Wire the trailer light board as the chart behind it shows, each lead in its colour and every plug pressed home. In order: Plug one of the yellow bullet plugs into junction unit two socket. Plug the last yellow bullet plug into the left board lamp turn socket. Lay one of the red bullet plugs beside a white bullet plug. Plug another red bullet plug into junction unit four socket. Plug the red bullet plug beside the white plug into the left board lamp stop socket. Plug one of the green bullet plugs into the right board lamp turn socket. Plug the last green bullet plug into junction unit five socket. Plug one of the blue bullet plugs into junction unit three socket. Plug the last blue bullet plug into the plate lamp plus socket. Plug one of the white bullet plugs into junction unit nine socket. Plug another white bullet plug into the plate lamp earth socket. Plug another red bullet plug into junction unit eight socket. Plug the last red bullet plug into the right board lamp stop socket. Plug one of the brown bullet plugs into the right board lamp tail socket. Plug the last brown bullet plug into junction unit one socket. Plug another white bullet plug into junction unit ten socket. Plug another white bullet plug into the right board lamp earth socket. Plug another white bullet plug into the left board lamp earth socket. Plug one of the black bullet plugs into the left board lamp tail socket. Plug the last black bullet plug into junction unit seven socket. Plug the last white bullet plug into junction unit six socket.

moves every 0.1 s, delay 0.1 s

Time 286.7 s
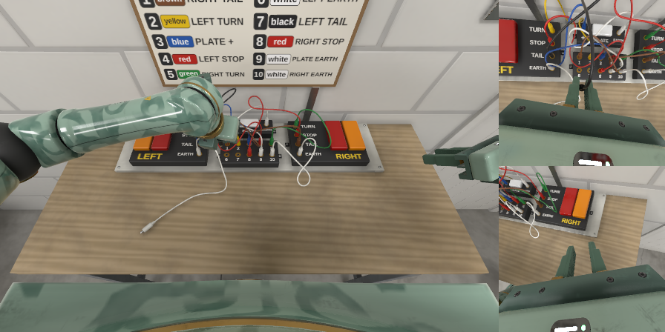C557 R598601323475579556591500541026e638537228 L486617344509587548598500482011e412573298 E500557

L514538512504500499500
L506532514502500500500
L501525515
L499515514
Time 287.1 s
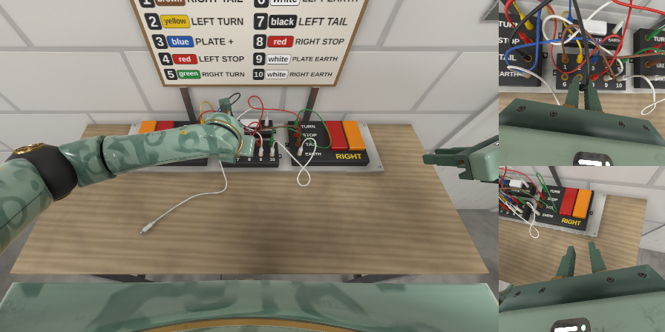C557 R598601323475579556591500541026e638537228 L492630349510584553598499482011e417578297 E500557

L498507511
L498502506
L499500502
hold
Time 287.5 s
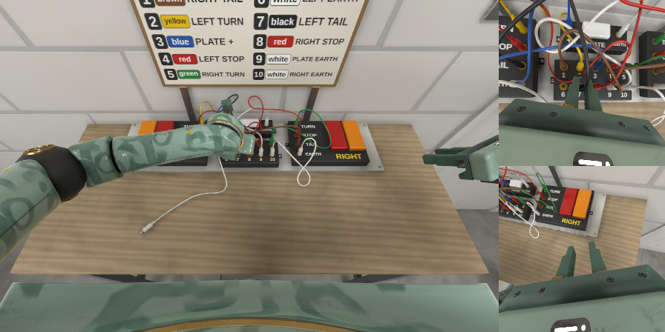C557 R598601323475579556591500541026e638537228 L492634353510584553598500482011e419579297 E500557

hold
hold
hold
L499500500
